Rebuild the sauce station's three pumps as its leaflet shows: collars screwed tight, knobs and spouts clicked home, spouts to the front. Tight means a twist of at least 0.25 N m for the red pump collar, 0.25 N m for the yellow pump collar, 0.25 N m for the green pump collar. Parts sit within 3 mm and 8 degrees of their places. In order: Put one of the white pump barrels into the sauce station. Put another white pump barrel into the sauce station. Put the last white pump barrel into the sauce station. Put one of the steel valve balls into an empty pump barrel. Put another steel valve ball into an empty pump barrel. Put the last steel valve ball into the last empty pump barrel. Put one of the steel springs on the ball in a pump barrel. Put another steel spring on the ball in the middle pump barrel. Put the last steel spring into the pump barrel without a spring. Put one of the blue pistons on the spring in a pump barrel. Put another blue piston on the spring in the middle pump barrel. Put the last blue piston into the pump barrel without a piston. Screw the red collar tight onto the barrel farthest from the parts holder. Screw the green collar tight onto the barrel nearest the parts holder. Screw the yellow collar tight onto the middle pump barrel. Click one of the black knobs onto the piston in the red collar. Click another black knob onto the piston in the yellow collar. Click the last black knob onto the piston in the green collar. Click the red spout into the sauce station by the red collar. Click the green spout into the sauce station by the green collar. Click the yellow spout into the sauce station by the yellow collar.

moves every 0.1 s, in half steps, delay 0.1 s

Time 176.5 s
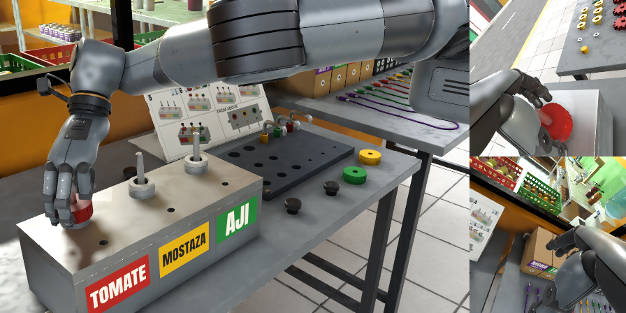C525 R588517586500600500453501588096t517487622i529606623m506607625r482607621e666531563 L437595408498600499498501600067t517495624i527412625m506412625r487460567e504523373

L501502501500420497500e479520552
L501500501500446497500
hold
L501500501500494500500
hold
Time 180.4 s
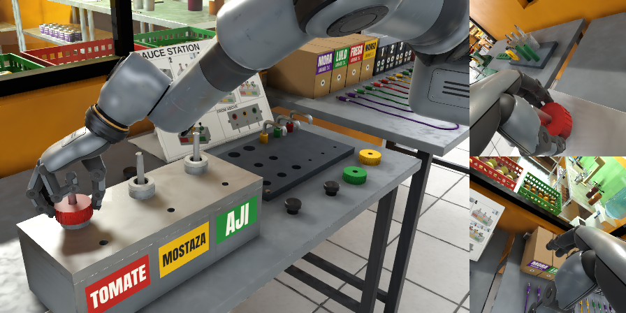C525 R587517586501600499453501588096t517487622i529606623m506607625r482607621e665531563 L437595408499600500599502511049t517487624i526422625m506422625r487458556e521504356

L503498500503558500500
L503498500501552499500
L503498500501550499500
L501498499500544500500
L501500499500538500500
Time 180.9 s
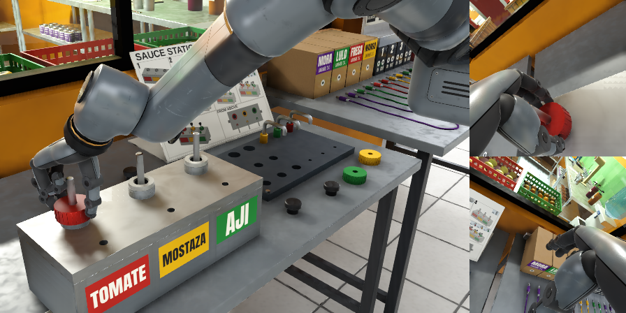C525 R587517586501600499453501588096t517487622i529606623m506607625r482607621e665531563 L438595408499600501588501452049t516486624i526421625m506421625r487458556e524500355

R501500499 L503500497501536499500
L503500497500538497500
L504500499500538497500
L504500499500546497500
L504500499500558497500
